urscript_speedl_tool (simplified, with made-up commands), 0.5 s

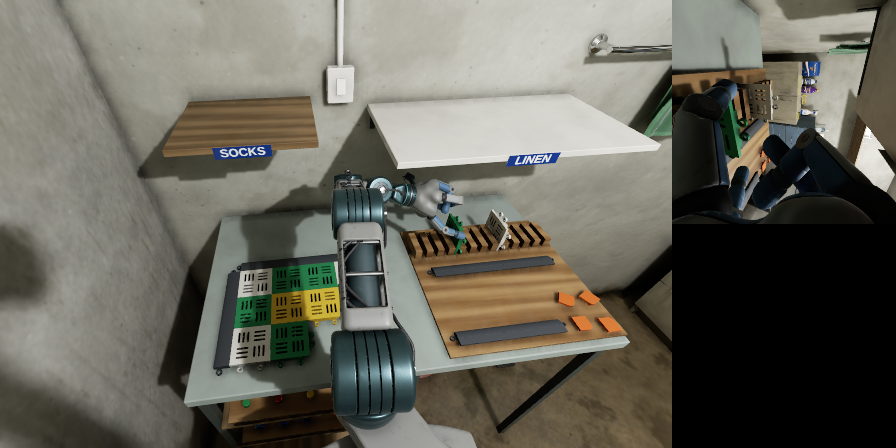R 352 552 686, 96 27 11, 27 -68 -68, 52, tips 0 -87 158, -24 0 96, 0 -17 125, -87 0 157. Base. Camera 1541, 0 67 74, 100 0 0

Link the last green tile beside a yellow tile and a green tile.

speedl(in_tool([-0.020, -0.022, 0.022, 0.00, 0.00, 0.00]), a=5)
rq_move(178)
set_thumb([0.000, 0.000, 0.000])
set_index([0.000, 0.000, 0.000])
set_middle([0.000, 0.000, 0.000])
set_ring([0.000, 0.000, 0.000])
set_base([0.000, 0.000, 0.000])
